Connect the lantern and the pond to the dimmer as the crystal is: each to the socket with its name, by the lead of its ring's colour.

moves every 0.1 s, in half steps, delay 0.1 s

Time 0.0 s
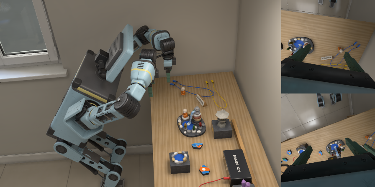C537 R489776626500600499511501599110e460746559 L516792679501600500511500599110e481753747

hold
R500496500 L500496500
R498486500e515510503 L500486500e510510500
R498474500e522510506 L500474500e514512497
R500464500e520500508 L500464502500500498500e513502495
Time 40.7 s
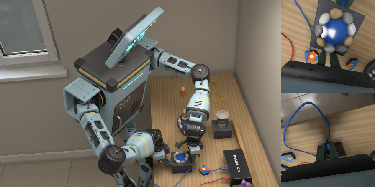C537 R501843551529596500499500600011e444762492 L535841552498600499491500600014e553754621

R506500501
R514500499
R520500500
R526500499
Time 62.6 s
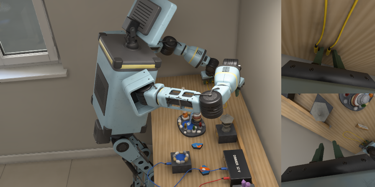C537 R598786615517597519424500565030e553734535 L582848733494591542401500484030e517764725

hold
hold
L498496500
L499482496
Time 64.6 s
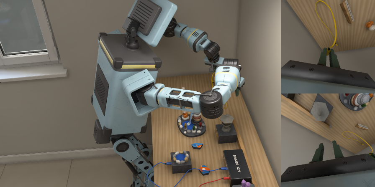C537 R598785615517597519424500565030e553734535 L590795689524591535418500557011e520730721

L511442433500540498500e499468474
L511442431498538498500e499468472
L511438431498538500500e500472469
L509444431500538500500e500478469
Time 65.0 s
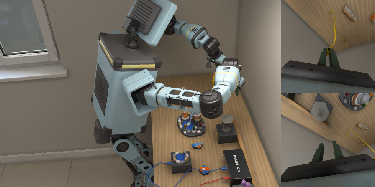C537 R598785615517597519424500565030e553733535 L592782674533591526438500579011e520723716

L510446437500534500500
L508454449500526500500
L506472466500518500500
L503486483
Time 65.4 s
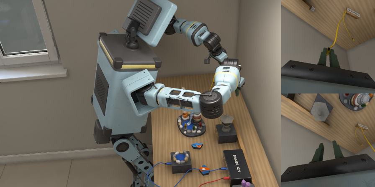C537 R598785615517597519424500565030e553734535 L594772662538591518457500590011e520719709

hold
hold
hold
hold
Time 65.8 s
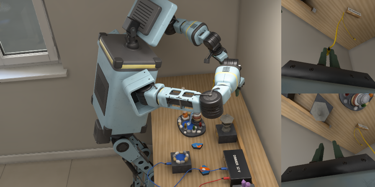C537 R598785615517597519424500565030e553734535 L594771661539591517459500591011e520719708

hold
hold
hold
hold
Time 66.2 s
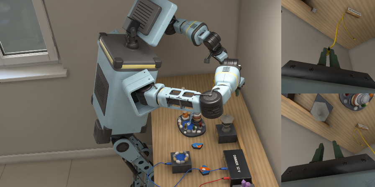C537 R598785615517597519424500565030e553734535 L594771661539591517459500591011e520719708

hold
B500500502
B500500511
B501500525
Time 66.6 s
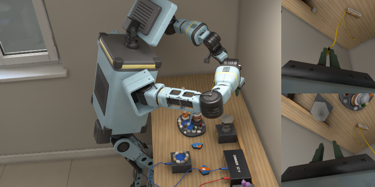C537 R598785615517597519424500565030e554734536 L594771661539591518459500591011e520719708

B501500539
L502500502498502500500 B501500551
B501500560
L498500500500500500500 B502499568
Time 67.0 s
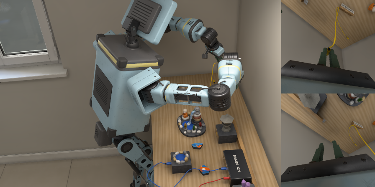C537 R600785634514597521417500555030e564734547 L591771679536591522448500586011e512719715

B502499573
B502500576
B502500575
B502500571
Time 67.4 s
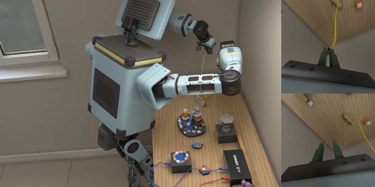C537 R598786666509597524407500536030e581734572 L579771708531591529431500572011e495719726

B502500566
B502500558
B501500547
B501500535
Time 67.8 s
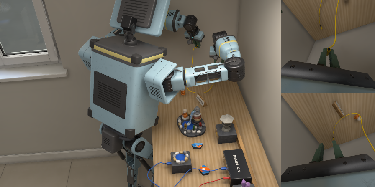C537 R590785692505597525402500517030e592734599 L564771730525591534419500558011e477719732

B500500522
hold
hold
hold
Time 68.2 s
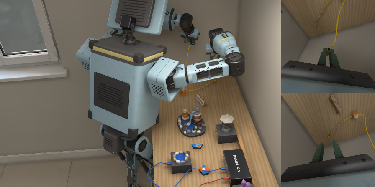C537 R587785700503597525401500512030e595734609 L558771736523591536415500553011e470719734

hold
L500500502
hold
hold
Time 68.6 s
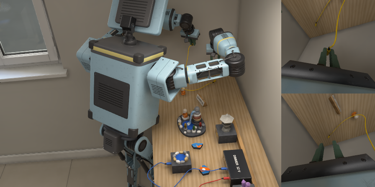C537 R587785700503597525401500512030e594734609 L559771736523591536415500553011e471719734

R500502502 L500502498
R504510511500496500500 L493508485
R507522523500494500503 L489514474500498500500
R512538540500490500500 L486518468
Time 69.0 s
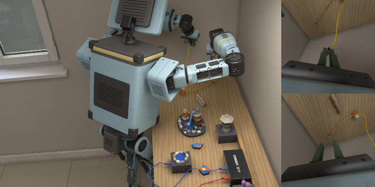C537 R588787701503597525401500510031e595734610 L558772734523591536415500553011e470719734

R517554554500486500500 L486518468
R518566560500484500500 L492512481
R515570558502486500503 L497504494
R512572553502488500500e490528553
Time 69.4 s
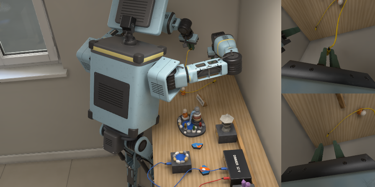C537 R591799712500597525400500500036e594739620 L556775729522591536415500553011e470719734

R509574547502490500500
R508572539502494500500
R506572529500496500500
R502554520
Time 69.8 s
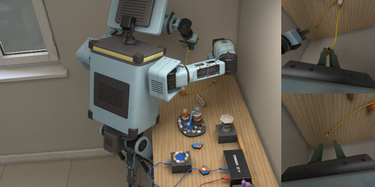C537 R593815721498597526400500494036e591746631 L555775729522591536415500553011e470719734

R500536512
R499518506
R500508502
R500504500
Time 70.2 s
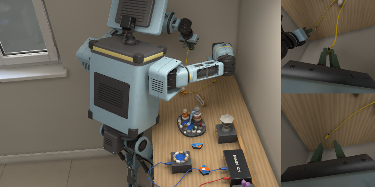C537 R593822724498597526400500493036e590751635 L556775729522591536415500553011e470719734

R500502500
hold
hold
R500504502500506500500
R501508504500512500500
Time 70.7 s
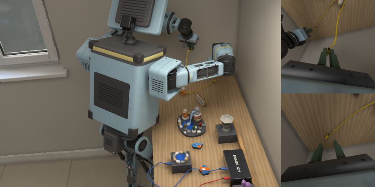C537 R593822724498597526400500493036e590751635 L556775729522591536415500553011e470719734

R499516506500520500500
R498520509500528500500e496500513
R498526511500534500500
R500524512500536500500
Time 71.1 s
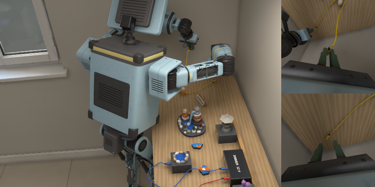C537 R593825725502597526400500507036e589752637 L556775729522591536415500553011e470719734

R500524510500536500500
R498526511500536500500
R498528511500536500500
R498526511500536500500
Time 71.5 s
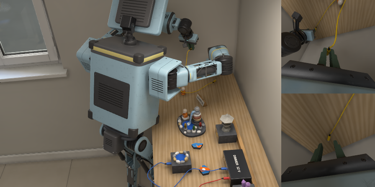C537 R592831727509597524406500534036e587754641 L556775729522591536415500553011e470719734

R498526511500536500500
R498530511500536500500
R502536512500532500500e481514528
R504546511500526500500
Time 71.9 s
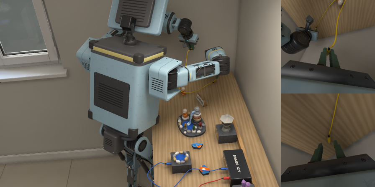C537 R592837730515597521418500558036e584757645 L556775729522591536415500553011e470719734

R507548513500516500500
R508546511
R505532507
R503522504
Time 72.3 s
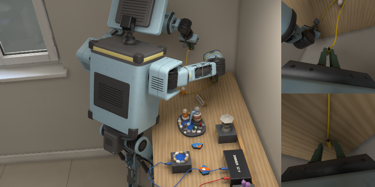C537 R593846732517597519426500568036e580763651 L556775729522591536415500553011e470719734

R502512500
hold
hold
R500502498
R498500498500500500464
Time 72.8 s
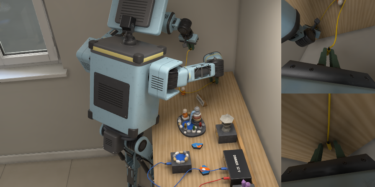C537 R594849733517597519426500568036e578765652 L555775729522591536415500553011e470719734

hold
hold
hold
hold
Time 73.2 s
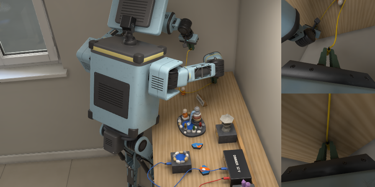C537 R594849732517597519426500568012e579764652 L556775729522591536415500553011e470719734

hold
R500496500 L500498498
R500486500 L493494487500496500500
R500470498 L486488472502494500500
R496456491500498500500 L481482463502492500500
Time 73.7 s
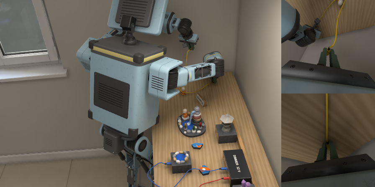C537 R593848733517597519426500568011e579764651 L555774728522591536414500552011e470719734

R493448483500494500500e524462475 L477474458502492500500
R487442476500492500500 L478468459500490500500
R482442471500492500500 L481464465500490500500e500468482
R484454472500494500500 L484466472502490500500
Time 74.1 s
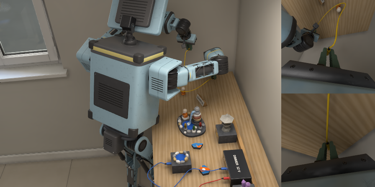C537 R592837729517597520424500565011e584757646 L551769719520590538411500546011e470714732

R488466480498494500500 L488468478502492500500
R494478491 L494480489
L498494498
hold
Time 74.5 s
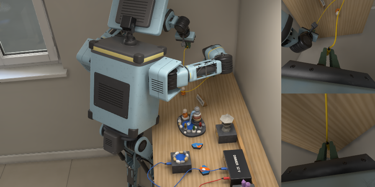C537 R589829725516597520421500562011e587752641 L548763714519590540409500541011e470709729

hold
hold
hold
L500500500
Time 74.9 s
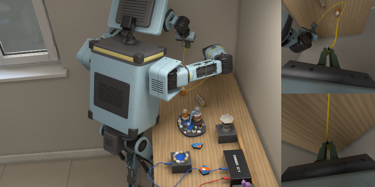C537 R589829725516597520421500562011e587752641 L548763714518590540409500541011e470709729

R498498500 L498498500500498500500
R497484496502498500500 L487492505502492500500
R497462493502496500500 L471484510502486500500
R493434487502494500500e510462478 L452472515504478499500
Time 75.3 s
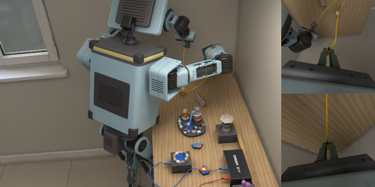C537 R589828725516597521421500561011e588752640 L547762715518590541408500539011e469709729

R491416483500490500500e511452473 L441468520504474499500
R488402482500488500500e512450469 L448472516504478499500
R488402478500488500500e512454465 L463484511502484502500
R490394480502488498500e508452468 L485488505
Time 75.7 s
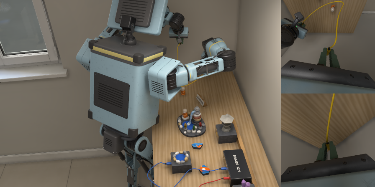C537 R587811722515596523417500556011e590743634 L536756718512588545403501524011e463704732

R490392480502488498500e504452471 L496494501
R488398480500486500500e503456473
R488396482502486500500e501458473
R488394480502488500500e498458478
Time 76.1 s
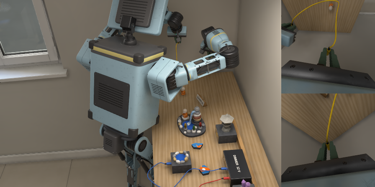C537 R585789717514596525412500548011e592733628 L534755719509588546402500520011e462703733

R488396480502488500500e496460480
R488402482500488500500e495464485
R489412484500490498500e494466489
R493430487502492498500e494472491
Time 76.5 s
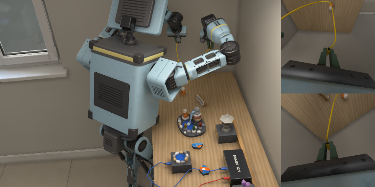C537 R582766713512595528408499540011e591724623 L534755719509588546402500521011e462703733

R496456491
R497478496500498500500
R500496500
hold
